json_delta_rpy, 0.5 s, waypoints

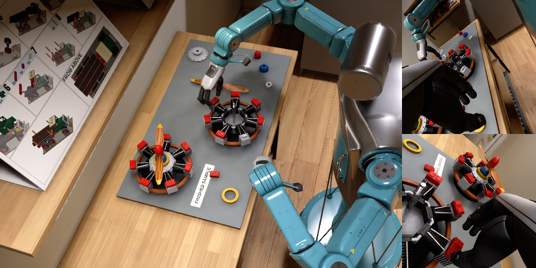R 581 -203 122, 1 0 -100, 65 76 0, 39, tips 15 19 124, 21 73 125, 4 74 126. L 418 203 214, 0 0 -100, -7 100 0, 28, tips 15 -25 125, 22 -68 126, 4 -68 126. Base. Camera 491 908 1427, 8 -59 -81, -100 -3 -7

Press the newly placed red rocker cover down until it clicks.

{"right": {"position": {"x": 14.1, "y": 14.5, "z": -11.2}, "rotation": {"roll": 0.0, "pitch": 0.6, "yaw": 0.0}, "thumb": {"thumb_x": -0.3, "thumb_y": -0.4, "thumb_z": 0.0}, "index": {"index_x": 0.0, "index_y": 0.3, "index_z": 0.0}, "middle": {"middle_x": 0.0, "middle_y": 0.2, "middle_z": 0.0}}, "left": {"position": {"x": 0.3, "y": 0.0, "z": -0.2}, "grip": 0.30, "thumb": {"thumb_x": 0.3, "thumb_y": 0.2, "thumb_z": -0.4}, "index": {"index_x": 0.0, "index_y": -0.1, "index_z": 0.0}, "middle": {"middle_x": 0.0, "middle_y": -0.1, "middle_z": 0.0}}, "base": {"forward": 0.1, "left": 0.0, "turn_left": 0.0}}
